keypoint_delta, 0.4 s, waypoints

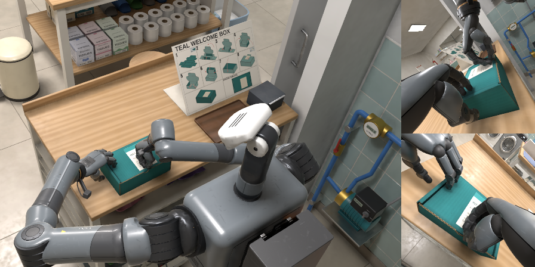R -56 1270 1014, 15 97 -21, -60 26 75, 0, tips 19 46 117, 25 58 121, 6 61 122, -14 67 120. L -196 1281 988, 26 89 36, -51 45 -74, 40, tips 17 -18 123, 26 -75 125, 6 -75 125, -15 -75 121. Base. Camera 1357, 8 73 68, 99 -10 0

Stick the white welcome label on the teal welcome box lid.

R484501522517492478483507520t498480506i501512504m500510503r500501500 L499503501502498501498504495t500500500i500500500m500500500r500500500 B500500500
